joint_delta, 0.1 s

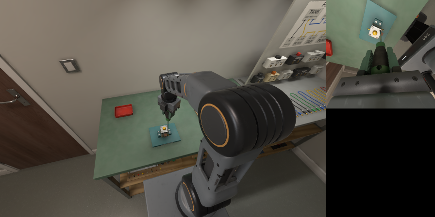R joints -2 1 119 0 60 57, 410 12 236, -1 0 -100, -82 -57 1, 31. Torso joints 567. Base. Head -15 47. Camera 17 146 714, 66 -18 -73, -26 -97 0

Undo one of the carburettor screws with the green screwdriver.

R500499500500498795492
